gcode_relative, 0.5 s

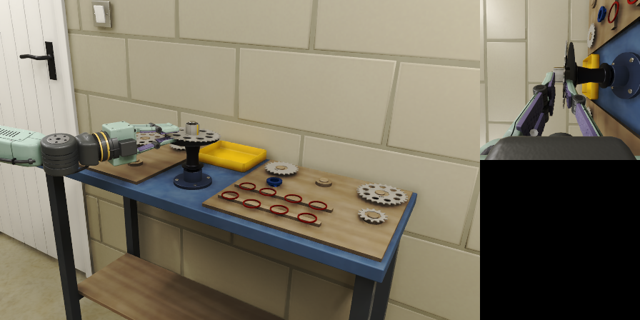R 797 -102 141, 93 -37 2, 2 -1 -100, 16. Base. Camera 83 -711 424, 81 47 -35, 51 -86 3

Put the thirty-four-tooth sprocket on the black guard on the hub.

G91 G1 X-30.1 Y12.3 Z0.4 A0.5 B0.2 C0.5 S48.1
